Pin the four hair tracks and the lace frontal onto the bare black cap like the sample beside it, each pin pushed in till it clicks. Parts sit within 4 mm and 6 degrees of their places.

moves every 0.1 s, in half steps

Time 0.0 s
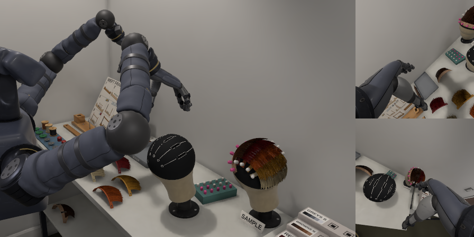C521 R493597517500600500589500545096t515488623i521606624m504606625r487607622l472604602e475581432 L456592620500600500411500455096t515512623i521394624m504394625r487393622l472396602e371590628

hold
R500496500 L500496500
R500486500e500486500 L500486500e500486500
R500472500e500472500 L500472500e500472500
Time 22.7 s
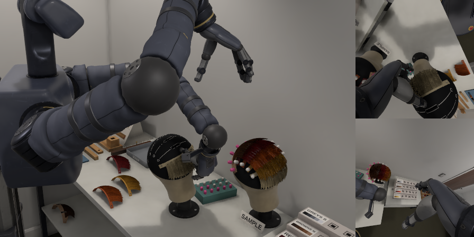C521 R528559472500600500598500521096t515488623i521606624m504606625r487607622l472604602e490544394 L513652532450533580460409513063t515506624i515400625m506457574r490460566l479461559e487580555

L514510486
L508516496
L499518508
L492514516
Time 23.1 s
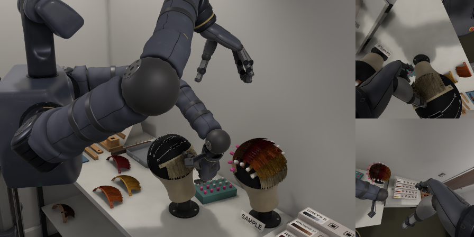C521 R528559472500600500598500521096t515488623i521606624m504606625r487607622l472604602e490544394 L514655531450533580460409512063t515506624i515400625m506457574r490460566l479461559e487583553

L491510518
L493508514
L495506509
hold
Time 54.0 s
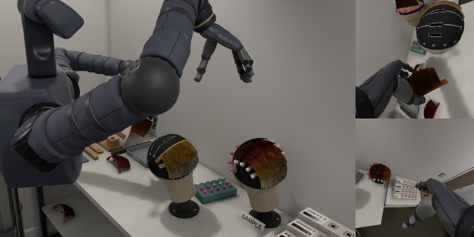C521 R528559472500600500598500521096t515488623i521606624m504606625r487607622l472604602e490544394 L469639595476596516404475510052t515498625i515406626m506455563r490457556l478458551e383585620

L554430443507536498500
L552438432506534500500
L549446422506532500500e611508510
L548454415505530498500e612498502
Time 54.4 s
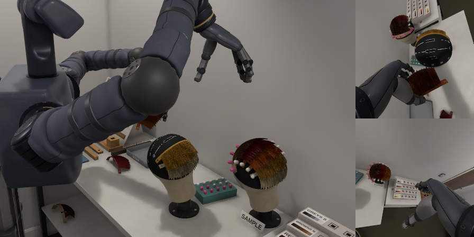C521 R528559472500600500598500521096t515488623i521606624m504606625r487607622l472604602e490544394 L480625581482595527409474533052t515498625i515406626m506455563r490457556l478458551e405588624

L543464409505530498500e615496494
L540474406504528499500e618496485
L540484402504528499500e620496475
L538492401505528498500e612494466
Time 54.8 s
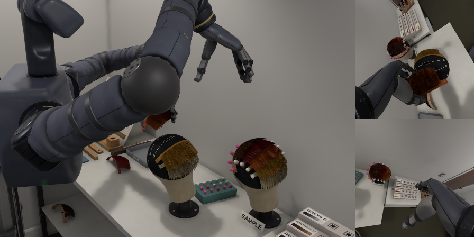C521 R528559472500600500598500521096t515488623i521606624m504606625r487607622l472604602e490544394 L490619561490594533418473551052t515498625i515406626m506455563r490457556l478458551e430587620

L535510402505528498500e605500461
L533526408505528498500e594508457
L529544432504524499500e565520466
L521554459503520499500e536522477
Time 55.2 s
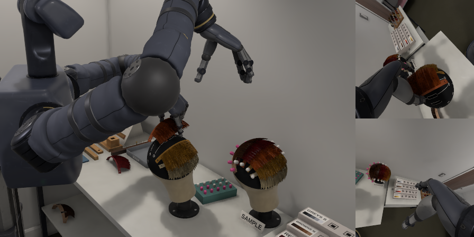C521 R528559472500600500598500521096t515488623i521606624m504606625r487607622l472604602e490544394 L497624542498592539430471565052t515498625i515406626m506455563r490457556l478458551e449589611

L512548483501514498500e508522494
L505534498501508498500
L501516503
hold
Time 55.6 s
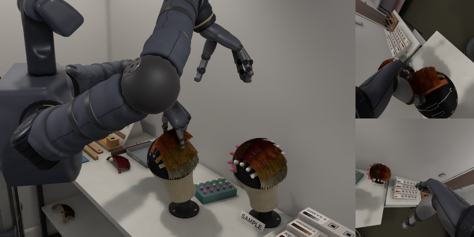C521 R528559472500600500598500521096t515488623i521606624m504606625r487607622l472604602e490544394 L499631540501592539434471569052t515498625i515406626m506455563r490457556l478458551e451592610

L500500500
hold
hold
hold
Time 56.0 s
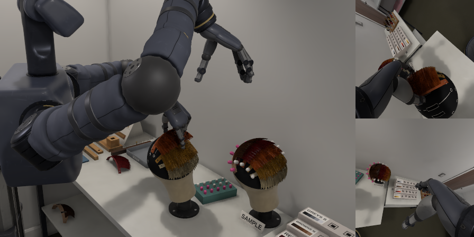C521 R528559472500600500598500521096t515488623i521606624m504606625r487607622l472604602e490544394 L499631540501592539434471569052t515498625i515406626m506455563r490457556l478458551e451592610

L497504503498502499500
L496510505
L498514506498500499500
L500516506
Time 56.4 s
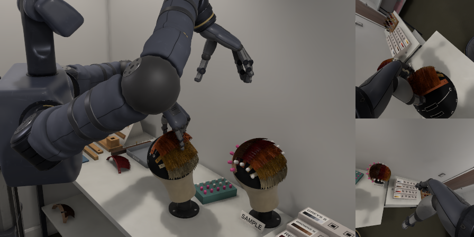C521 R528559472500600500598500521096t515488623i521606624m504606625r487607622l472604602e490544394 L499633541502592539434472570052t515498625i515406626m506455563r490457556l478458551e449593611

L501514504
L501508503
L502504501
L504502499
